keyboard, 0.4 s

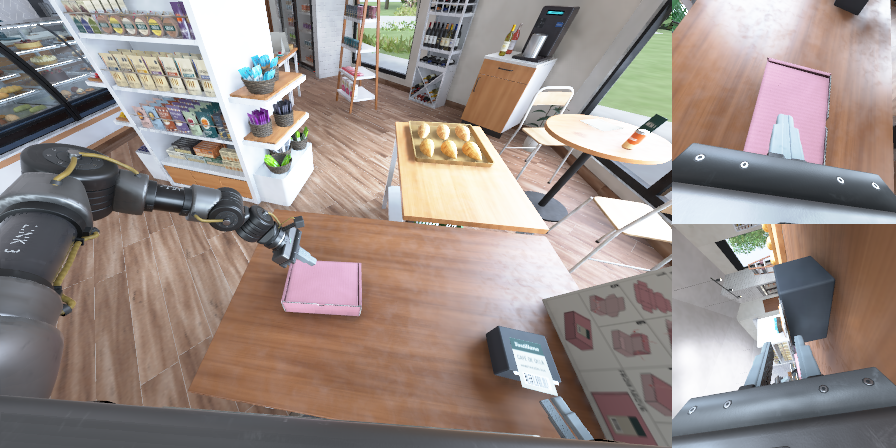R 493 651 44, -20 4 98, 1 100 -4, 30. L -75 579 383, 64 77 -4, -6 0 -100, 0. Base. Camera 735, 0 73 68, 100 0 0

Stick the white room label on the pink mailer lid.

R> a5 f4 w23 q1
